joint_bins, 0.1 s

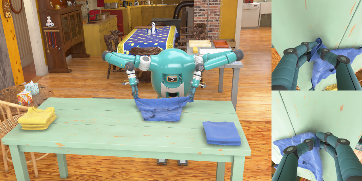R joints 95 107 -58 136 95 -64 -123, 438 -273 846, 28 18 -94, -96 4 -28, 0, tips 0 -5 142, 12 6 145, -12 6 145. L joints 134 86 -98 137 -93 57 81, 440 145 840, 26 -27 -93, 96 2 27, 0, tips 0 5 142, 12 -6 144, -12 -6 145. Torso joints 325. Base. Camera 2433 52 1661, -92 -15 -35, -14 99 -4

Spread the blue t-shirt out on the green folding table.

127 127 127 130 126 126 130 0 128 128 128 128 128 128 128 128 128 124 127 131 131 124 131 133 0 128 128 128 128 128 128 128 128 128 128 128 128 128
